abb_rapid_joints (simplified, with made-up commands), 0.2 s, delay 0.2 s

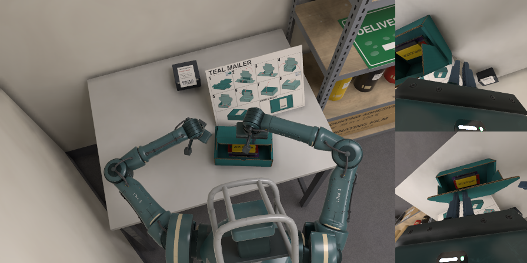R joints 120 13 -104 89 -66 82 -109, 454 1 1036, 11 1 -99, -1 100 1, 9. L joints 92 51 -84 110 75 -84 29, 507 204 965, 38 -2 -92, 48 86 18, 8. Torso joints 336. Base. Camera -157 45 2324, 44 11 -89, 9 -99 -8
T_ROB_R: MoveAbsJ [120.1,12.8,-104.0,89.0,-66.4,82.1,-108.7], v10, fine, tool0;
T_ROB_R: g_MoveTo 9.0;
T_ROB_L: MoveAbsJ [91.8,50.7,-83.7,110.4,75.0,-84.3,29.0], v10, fine, tool0;
T_ROB_L: g_MoveTo 8.3;
Set_torso [336.2];
Set_base [0.0,0.0,0.0];

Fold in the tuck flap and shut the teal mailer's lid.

T_ROB_R: MoveAbsJ [119.8,12.9,-104.3,89.4,-66.7,81.6,-108.4], v20, fine, tool0;
T_ROB_R: g_MoveTo 9.5;
T_ROB_L: MoveAbsJ [92.4,33.3,-86.6,87.0,81.8,-86.1,-3.6], v500, fine, tool0;
T_ROB_L: g_MoveTo 9.2;
Set_torso [340.7];
Set_base [-0.1,0.0,0.0];
